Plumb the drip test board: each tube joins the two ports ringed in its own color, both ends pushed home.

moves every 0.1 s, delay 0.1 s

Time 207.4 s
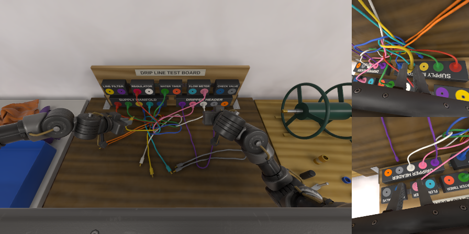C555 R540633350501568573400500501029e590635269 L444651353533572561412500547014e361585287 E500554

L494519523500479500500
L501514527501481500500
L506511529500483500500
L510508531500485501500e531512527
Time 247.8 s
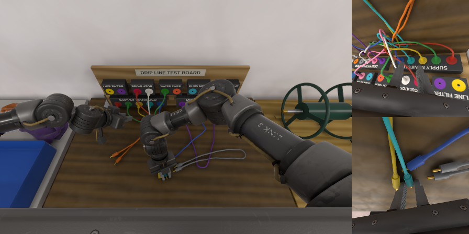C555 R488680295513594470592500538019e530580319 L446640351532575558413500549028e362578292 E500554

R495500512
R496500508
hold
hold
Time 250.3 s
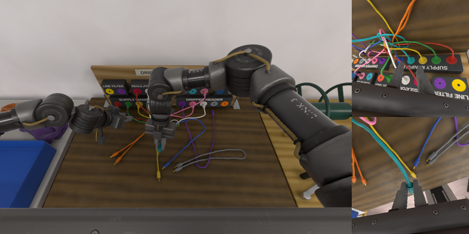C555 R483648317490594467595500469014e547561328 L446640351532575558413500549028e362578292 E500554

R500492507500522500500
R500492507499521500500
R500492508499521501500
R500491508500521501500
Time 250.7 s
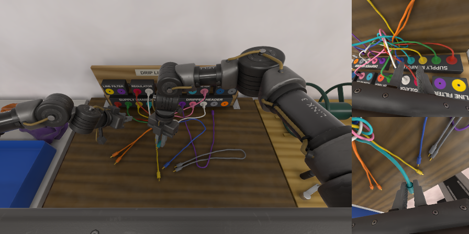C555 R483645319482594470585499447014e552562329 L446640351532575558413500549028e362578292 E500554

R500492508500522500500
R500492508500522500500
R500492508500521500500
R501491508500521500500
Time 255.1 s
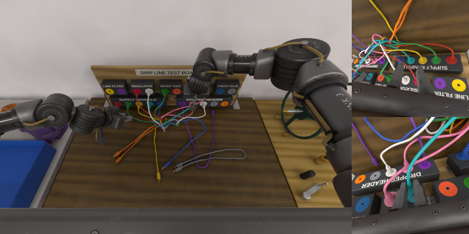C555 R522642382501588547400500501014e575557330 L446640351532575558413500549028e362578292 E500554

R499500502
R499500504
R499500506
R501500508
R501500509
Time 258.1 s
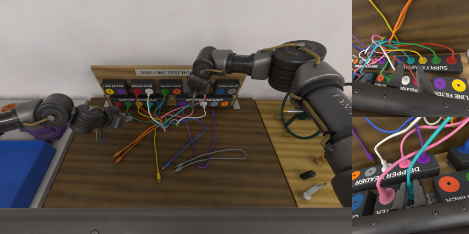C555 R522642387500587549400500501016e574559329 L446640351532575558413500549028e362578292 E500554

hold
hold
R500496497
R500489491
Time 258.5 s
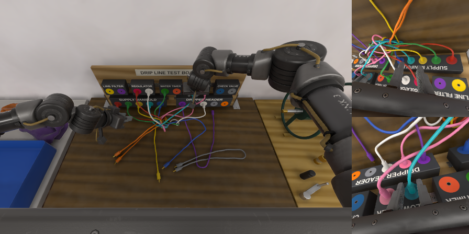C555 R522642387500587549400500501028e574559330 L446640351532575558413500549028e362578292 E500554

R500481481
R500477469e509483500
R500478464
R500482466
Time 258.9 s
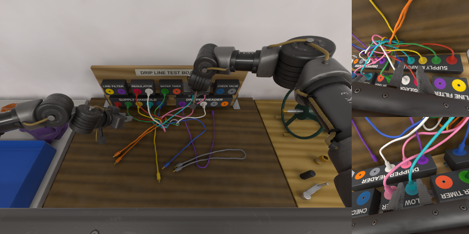C555 R521635379500587550400499501028e577553330 L446639351532575558413500549028e362578292 E500554

R500488473499500499500e504504499
R500493480e503521498
R501496488e505526498
hold
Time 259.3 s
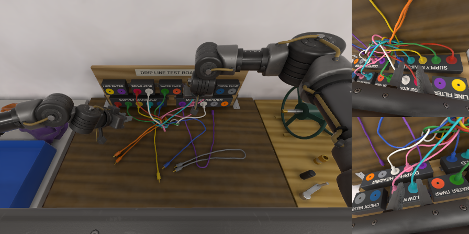C555 R521631369500587549400500501028e580558329 L446640351532575558413500549028e362579292 E500554

hold
hold
hold
hold
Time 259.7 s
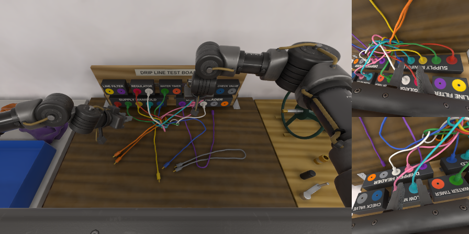C555 R522630368500587549400500501028e580559329 L446639351532575558413500549028e362578292 E500554

hold
B499500504
B496500515
B491500532
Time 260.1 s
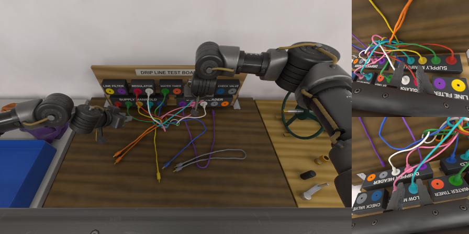C555 R521630368500587549400500501028e579559328 L446639351532575558413500549028e361578291 E500554

R497499498 L498499498 B486499548
L497499497 B482499561
R496498497 L497499497 B480499569
B479499572
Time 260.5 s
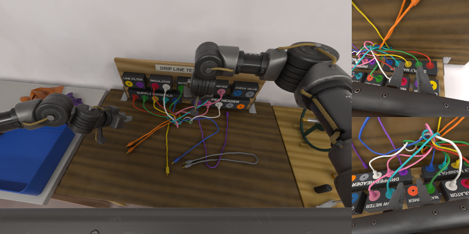C555 R521630368501587549400500501028e580559329 L446639351532575558413500549028e362578292 E500554

R501500501 B479499573
L501500500 B480499568
B483499559
B487499546
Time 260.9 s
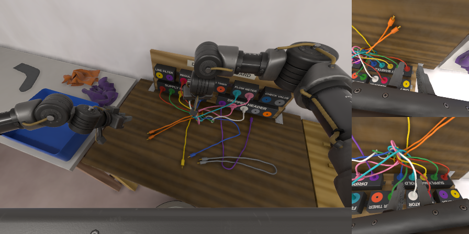C555 R521630369501587549400500501028e581559328 L445639351532575558413500549028e363578295 E500554

R501500500 B492500530
R503501501 L503500502 B496500514
R505501501
L504500502
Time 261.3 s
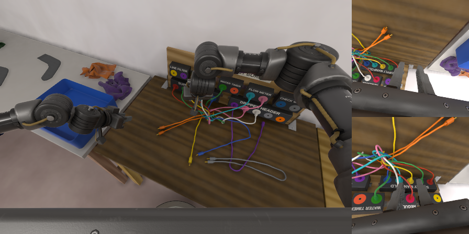C555 R521630369501587549400501501028e579559330 L446639351533574558413500549028e362578292 E500554

hold
hold
R498500499
hold
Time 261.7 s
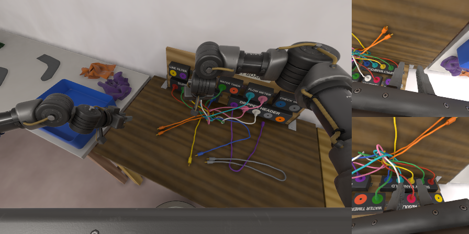C555 R522630368501587549400500501028e580559329 L446639351532575558413500549028e362578292 E500554

hold
hold
hold
hold
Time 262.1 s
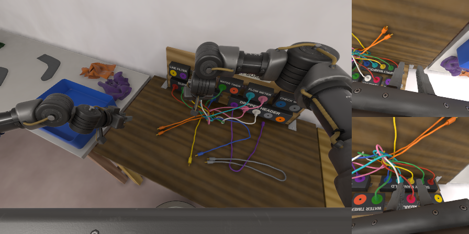C555 R521630368501587549400500501028e579559329 L446639351532575558413500549028e362578292 E500554

R497501499500496500500
R494504499500492500500e505496500
R490507498500486500500e506496499
R487509497499482500500e509498499
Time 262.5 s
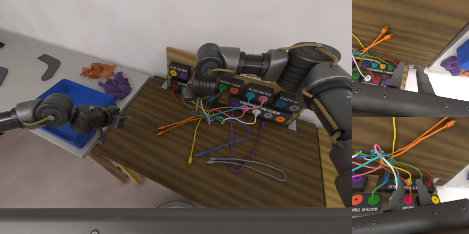C555 R519632368496587549400500491028e581558329 L446639351532575558413500549028e362578292 E500554

R485510496499480500500
R485510496499479500500
R485510496499479500500
R486510497499480500500e509516496
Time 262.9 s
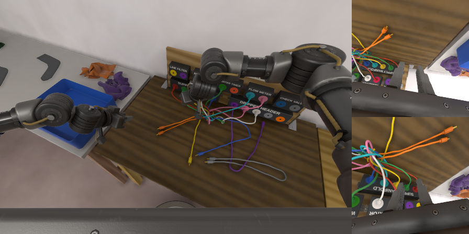C555 R514635367484588545406501465028e584560328 L446639351532575558413500549028e362578292 E500554

R485511496499480501500e508515496
R485511496500480501500e506510497
R485510496500479500500e504507498
R485510496500479500500e500506499
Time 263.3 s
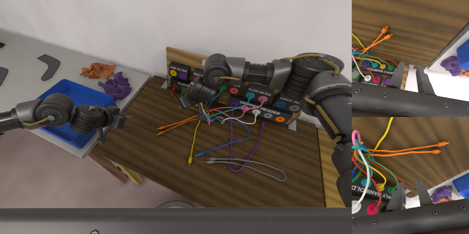C555 R508640365473588539419500441028e586565327 L446639351532575558413500549028e362578292 E500554

R485510495499479500500
R485511495499480500500
R485510496499480499500
R485510496500480499500
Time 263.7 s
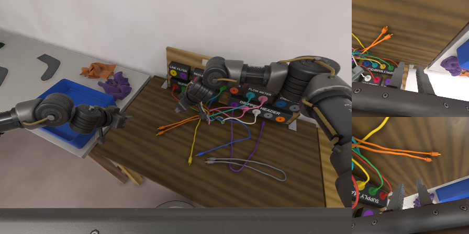C555 R502644364464589529438500422028e585567327 L446639351532575558413500549028e362578292 E500554

R485510496500479500500
R485510495499479500500
R486510496499480500500
R486510496500480499500
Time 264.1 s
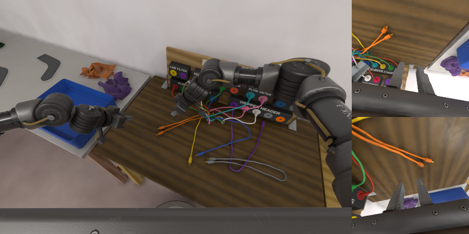C555 R496647362458589517462500408028e580568328 L446639351532575558413500549028e362578292 E500554

R485511496500480499500
R484512495500479499500
R483517495500480499500
R482522496500481499500
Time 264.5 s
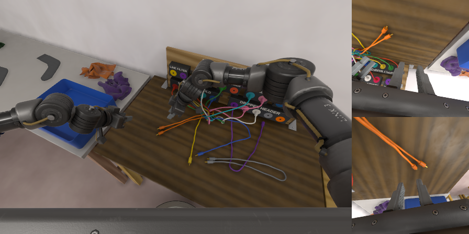C555 R491651361456590507485500401028e574569328 L446639351532575558413500549028e362578292 E500554

R484528497500487500500e470510499
R487530499500493500500
R491526499
R494519499
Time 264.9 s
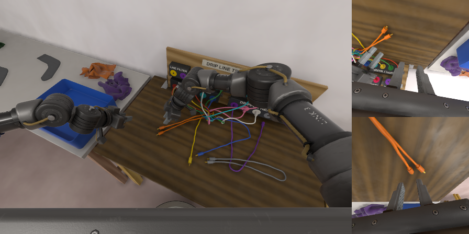C555 R485662360456590500501500400028e563573328 L446640351532575558413500549028e362578292 E500554

hold
R499503500
hold
hold
hold
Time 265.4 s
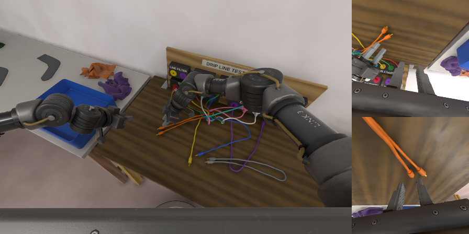C555 R484666360456590500500500400028e560576327 L446640351532575558413500549028e362578292 E500554

R499504500500500496497
R497510501500500492500
R494517501500500487500
R493521502500500485500
R493524501500500487500
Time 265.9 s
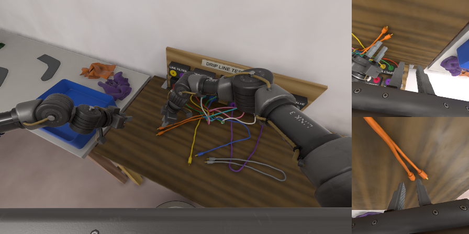C555 R483670360467594500501500400025e546577325 L446640351532575558413500549028e362578292 E500554

R494523501501500491500
R497520500
R498514500
R500508501
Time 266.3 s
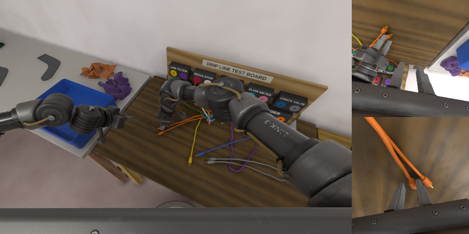C555 R481679361477597500501500400025e533581320 L446640351532575558413500549028e362578292 E500554

hold
hold
R500499499500500500475
hold
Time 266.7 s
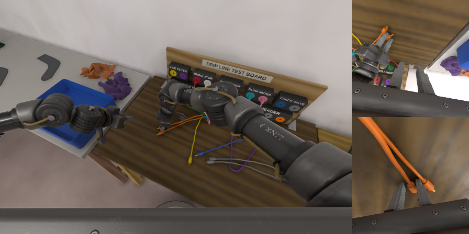C555 R480680361477597500501500400025e532582319 L446640351532575558413500549028e362578292 E500554

hold
hold
hold
hold
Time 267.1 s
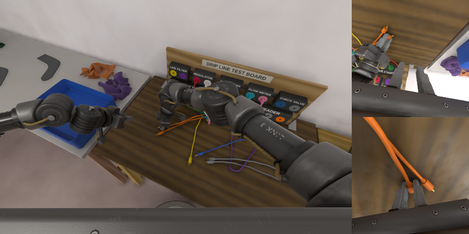C555 R480680361477597500501500400014e533582319 L446640351532575558413500549028e362578292 E500554

R500500500
hold
R500500500
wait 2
R507492500
R514481500
R522465501
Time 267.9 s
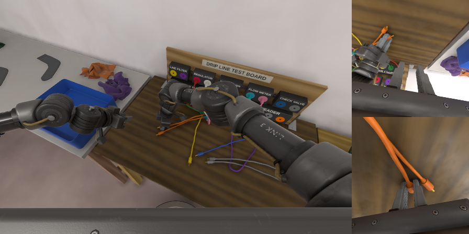C555 R482678361477597500501500400014e538579322 L446640351532575558413500549028e362578292 E500554

R524454500
R526446502499503501500e546461519
R527446502499506501500
R532451505499511502500
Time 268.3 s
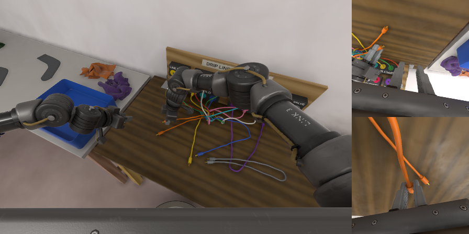C555 R491661361476597501498500400014e555566329 L446639351532575558413500549028e362578292 E500554

R537457507500515503500
R541464509500519504500
R541469509501520505500
R540472510501520505500
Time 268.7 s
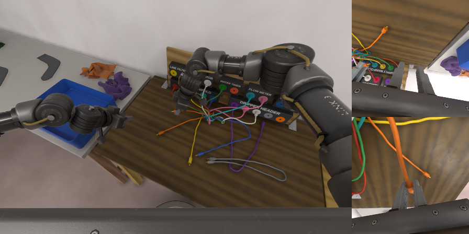C555 R503646363473596506481500402014e572560330 L446639351533575558413500549028e362578292 E500554

R540472510501520504500
R538473509501520504500e541487492
R538474509502521504500e540487490
R536478509502520503500
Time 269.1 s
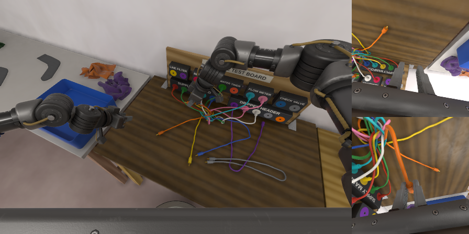C555 R518635367470594515455500410014e590556327 L446639351532575558413500549028e362578292 E500554

R534483508502520503500
R530489507502520502500
R527493506502521502500
R524497505502520502500
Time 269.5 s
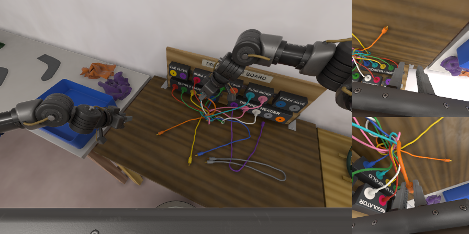C555 R531628370472592526433500426014e602553322 L446639351532575558413500549028e362578292 E500554

R523500505502521502500
R522502505502520501500
R523502505502520500500
R522501505502520500500
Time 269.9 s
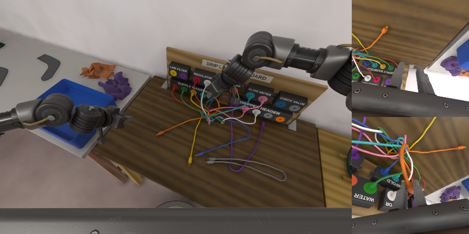C555 R541628372479591536413500450014e609555319 L446639351532575558413500549028e362578292 E500554

R522501505502521501500e505498497
R522502505502521501500
R523502504503520500500
R523501504503520500500
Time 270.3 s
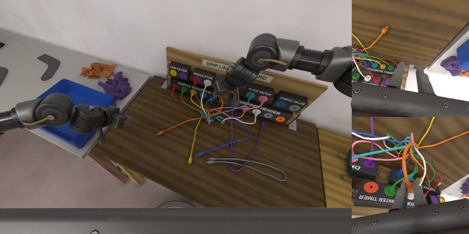C555 R550628374489590543403500476014e612554318 L446639351532575558413500549028e362578292 E500554

R523501504502521500500
R523501505502521500500
R522501504502521499500
R522502504503520499500
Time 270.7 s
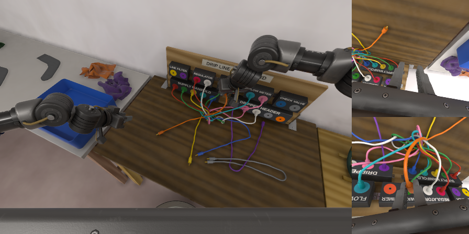C555 R559629376501588547400500503014e611555318 L446639351532575558413500549028e362578292 E500554

R521502504502520499500e494493505
R522506506502520499500
R522510508502520499500
R518519511501516499500
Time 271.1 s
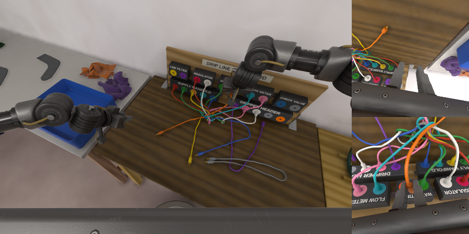C555 R566630378513587548404500526014e609553319 L446639351532575558413500549028e362578292 E500554

R512524514501510500500
R508523513500505500500
R505517508
R502508504
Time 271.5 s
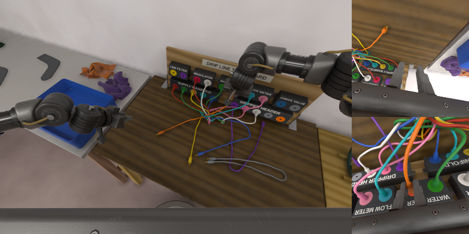C555 R572638382521586546409500542014e606559320 L446639351532575558413500549028e362578292 E500554

hold
hold
R500500500
hold
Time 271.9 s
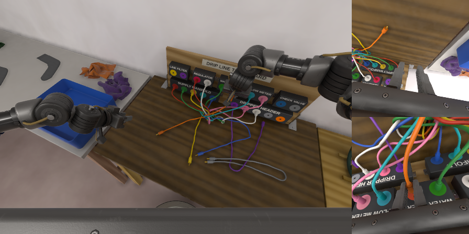C555 R572640383521586546409500542014e606560320 L446639351532575558413500549028e362578292 E500554

R500502501
R501505503
R501506505
R502504506
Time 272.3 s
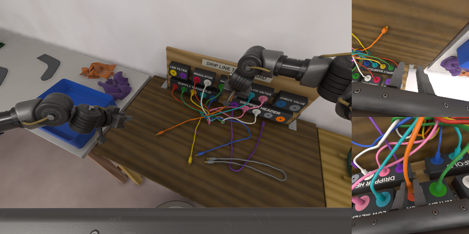C555 R572641384521586546409500542014e606561320 L446639351532575558413500549028e362578292 E500554

R502501506
R503500506
R503499506
R504499508
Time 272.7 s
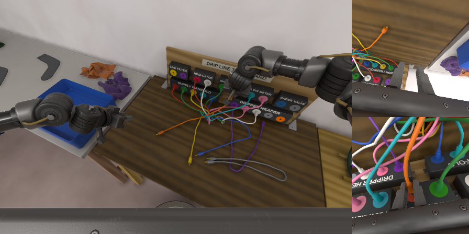C555 R573642386521586546409500542014e605561321 L446639351532575558413500549028e362578292 E500554

R505499509
hold
hold
hold
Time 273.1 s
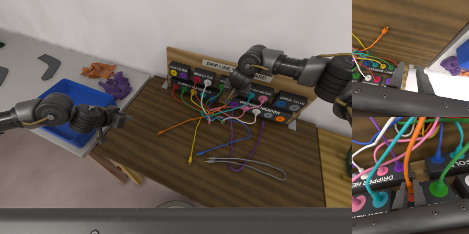C554 R574642388521587544409500541014e605561322 L446639351532574558413500549028e362578293 E500554

R503499502
R501499497
R499500495
hold
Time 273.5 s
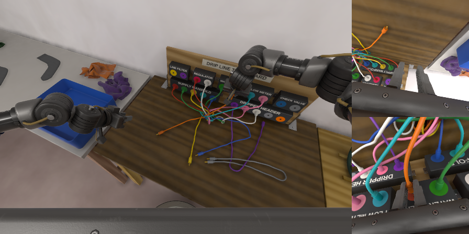C555 R573642386521586546409500542014e605561320 L446639351532575558413500549028e362578291 E500554

R500498500
R501499503
R503500507
R504501509e498498501
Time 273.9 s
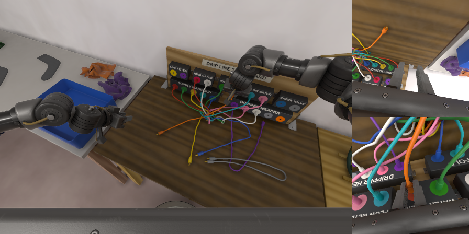C555 R574641387521586546409500542014e605561321 L446639351532575558413500549028e362578292 E500554

R505500507e499495501
Re501497500
hold
hold
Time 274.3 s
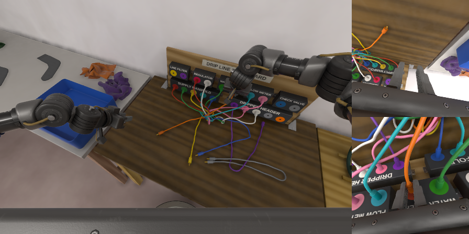C555 R574642388521587546409500541014e605561321 L446639351532575558413500549028e362578292 E500554

R504500506501501499500
R506500510502501499500
R507500513
R508500515503500499500
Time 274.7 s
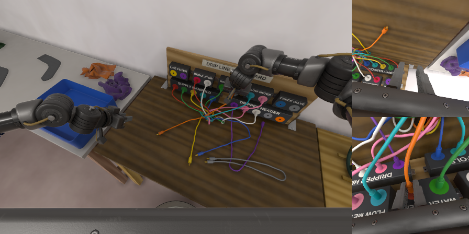C554 R575642390521586546409500542014e605561322 L446639351532574558413500549028e362579293 E500554

R508500515
hold
R507500513
hold
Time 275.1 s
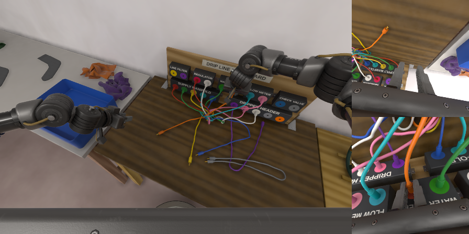C554 R575642391521586546409500541014e605562322 L446639351532574558413500549028e362579293 E500554

hold
R503500505
R500500499
R499500498
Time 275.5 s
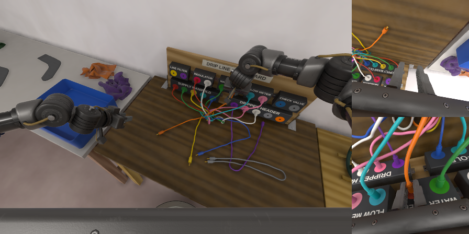C555 R575642390522585547409500542014e605562321 L446639351532575558413500549028e362578292 E500554

hold
hold
hold
hold
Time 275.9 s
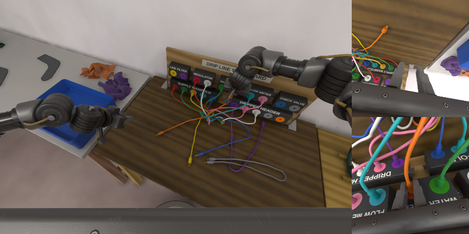C555 R575642389522585548409500542014e605562321 L446640351532575558413500549028e362578292 E500554

R500500500
hold
hold
hold
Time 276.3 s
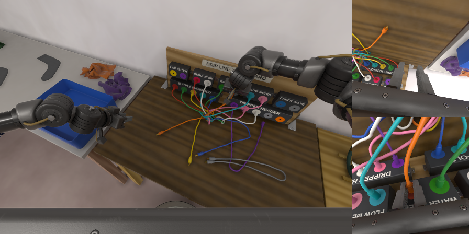C555 R575642390522585548409500542014e605562321 L446640351532575558413500549028e362578292 E500554

R500500499500500500514
R499499498
hold
hold
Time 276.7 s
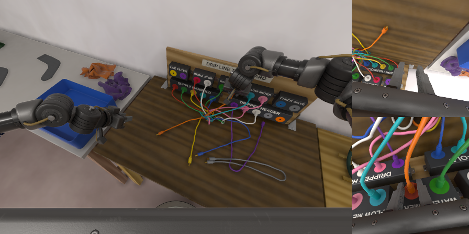C555 R574642389522585548409500542028e605562321 L446640351532575558413500549028e362578292 E500554

R499497497
R496489491500499500500
R492481482500495500500
R488477474500488500500
